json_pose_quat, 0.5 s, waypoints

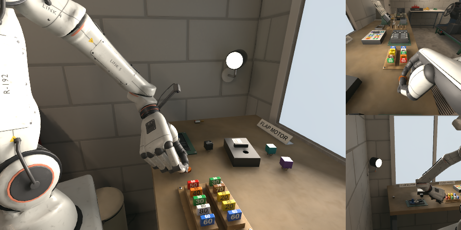R 442 -39 24, 46 -33 -83, -57 -82 1, 0, tips 24 52 155, 26 78 157, 9 61 98, -14 57 88, -30 57 78. Base. Camera 192 -420 370, 44 82 -36, 88 -48 -1
{"arm": {"position": [0.442, -0.039, 0.024], "rotation": [0.092, 0.913, -0.284, 0.279], "gripper": 0.000, "thumb": [0.024, 0.052, 0.155], "index": [0.026, 0.078, 0.157], "middle": [0.009, 0.061, 0.098], "ring": [-0.014, 0.057, 0.088], "little": [-0.030, 0.057, 0.078]}, "base": [0.000, 0.000, 0.000]}

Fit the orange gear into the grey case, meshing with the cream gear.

{"arm": {"position": [0.461, 0.021, 0.071], "rotation": [0.055, 0.935, -0.209, 0.280], "thumb": [0.026, 0.061, 0.151], "index": [0.027, 0.070, 0.153], "middle": [0.010, 0.062, 0.090], "ring": [-0.014, 0.059, 0.081], "little": [-0.030, 0.059, 0.072]}}
